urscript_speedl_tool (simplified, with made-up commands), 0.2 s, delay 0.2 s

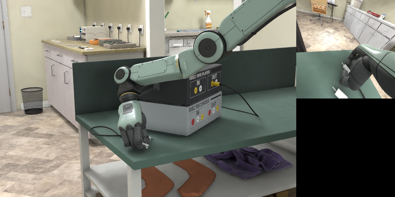R -18 443 1218, 29 95 -5, -20 0 -98, 11, tips 23 35 128, 24 78 130, 8 52 89, -13 49 79. Base. Camera 440, 0 22 98, 100 2 0

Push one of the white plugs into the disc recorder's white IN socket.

speedl(in_tool([0.000, 0.000, 0.000, -0.01, 0.02, 0.01]), a=5)
rq_move(223)
set_thumb([-0.003, -0.006, -0.002])
set_index([0.000, 0.000, 0.000])
set_middle([0.000, 0.000, 0.000])
set_ring([0.000, 0.000, 0.000])
set_base([0.000, 0.000, 0.00])
